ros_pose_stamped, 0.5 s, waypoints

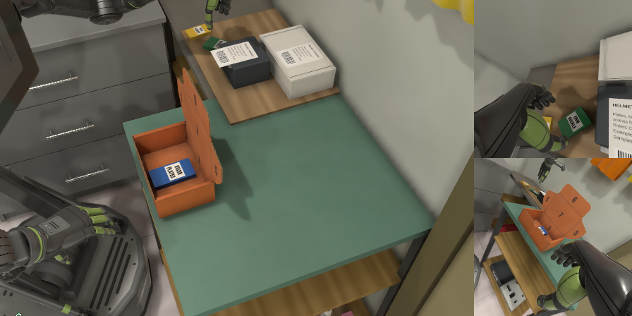R 324 -245 901, 10 19 -98, 48 85 21, 70, tips 15 4 125, 21 89 126, 4 89 125, -13 90 122, -27 91 109. L 442 521 885, 0 0 -100, -35 -94 1, 66, tips 15 -6 124, 21 -87 125, 4 -88 125, -13 -88 122, -27 -90 109. Base. Camera 699 -680 1728, -11 63 -77, 99 16 -1
right_pose: {position: {x: 0.3236, y: -0.2454, z: 0.9006}, orientation: {x: 0.250, y: 0.963, z: 0.103, w: 0.024}}
right_gripper: {position: 0.0700}
right_thumb: {thumb_x: 0.0152, thumb_y: 0.0043, thumb_z: 0.1246}
right_index: {index_x: 0.0214, index_y: 0.0895, index_z: 0.1256}
right_middle: {middle_x: 0.0036, middle_y: 0.0890, middle_z: 0.1253}
right_ring: {ring_x: -0.0128, ring_y: 0.0898, ring_z: 0.1217}
right_little: {little_x: -0.0274, little_y: 0.0911, little_z: 0.1086}
left_pose: {position: {x: 0.4417, y: 0.5210, z: 0.8847}, orientation: {x: 0.984, y: -0.179, z: -0.002, w: 0.002}}
left_gripper: {position: 0.0661}
left_thumb: {thumb_x: 0.0154, thumb_y: -0.0064, thumb_z: 0.1244}
left_index: {index_x: 0.0210, index_y: -0.0874, index_z: 0.1252}
left_middle: {middle_x: 0.0039, middle_y: -0.0877, middle_z: 0.1254}
left_ring: {ring_x: -0.0128, ring_y: -0.0879, ring_z: 0.1215}
left_little: {little_x: -0.0274, little_y: -0.0897, little_z: 0.1090}
base: {forward: 0.0000, left: 0.0000, turn_left: 0.000}

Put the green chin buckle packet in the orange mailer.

right_pose: {position: {x: 0.3235, y: -0.2455, z: 0.9006}, orientation: {x: 0.250, y: 0.962, z: 0.104, w: 0.024}}
right_thumb: {thumb_x: 0.0153, thumb_y: 0.0050, thumb_z: 0.1249}
right_index: {index_x: 0.0214, index_y: 0.0897, index_z: 0.1256}
right_ring: {ring_x: -0.0127, ring_y: 0.0895, ring_z: 0.1213}
right_little: {little_x: -0.0274, little_y: 0.0911, little_z: 0.1088}
left_pose: {position: {x: 0.4448, y: 0.5273, z: 0.7817}, orientation: {x: 0.988, y: -0.155, z: 0.000, w: 0.003}}
left_gripper: {position: 0.0664}
left_thumb: {thumb_x: 0.0154, thumb_y: -0.0061, thumb_z: 0.1243}
left_index: {index_x: 0.0210, index_y: -0.0875, index_z: 0.1252}
left_middle: {middle_x: 0.0040, middle_y: -0.0879, middle_z: 0.1255}
left_ring: {ring_x: -0.0128, ring_y: -0.0880, ring_z: 0.1215}
left_little: {little_x: -0.0274, little_y: -0.0897, little_z: 0.1092}
